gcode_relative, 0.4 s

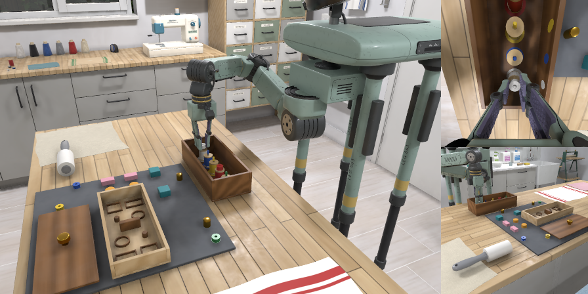R 516 -151 72, 0 0 -100, 100 0 0, 19. Base. Camera 871 841 585, -35 -82 -45, -92 39 0

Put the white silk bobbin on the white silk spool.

G91 G1 X0.0 Y0.0 Z-5.1 A0.0 B0.0 C0.0 S13.3
